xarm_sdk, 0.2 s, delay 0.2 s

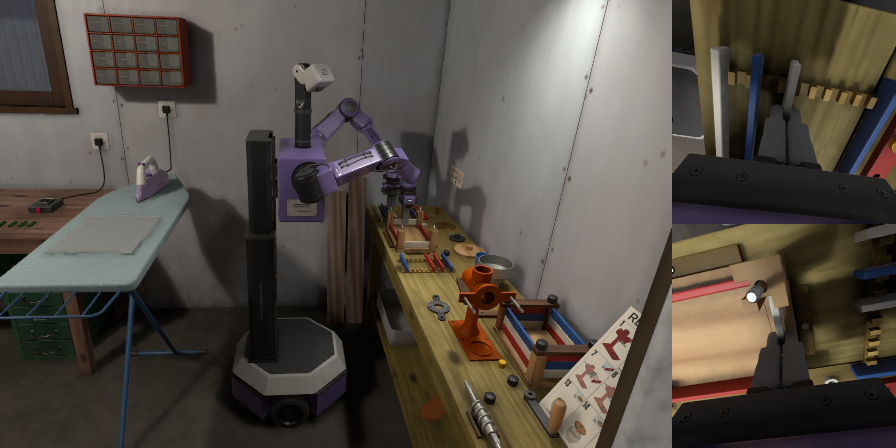R 502 108 52, 0 0 -100, 1 100 0, 6. L 486 328 30, 0 0 -100, 100 0 0, 6. Base. Camera 11 -1675 760, 10 92 -38, 100 -9 4
right.set_servo_cartesian([502.1, 108.2, 51.8, -179.9, 0.0, 179.5])
right.set_gripper_position(57)
left.set_servo_cartesian([485.6, 327.8, 29.9, 179.9, -0.1, 89.8])
left.set_gripper_position(57)
base.move(0.0, 0.0, 0.0)

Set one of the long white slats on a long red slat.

right.set_servo_cartesian([502.0, 108.2, 36.9, -179.9, 0.0, 179.5])
right.set_gripper_position(3)
left.set_servo_cartesian([485.4, 328.2, 27.2, 179.9, 0.0, 89.8])
left.set_gripper_position(3)
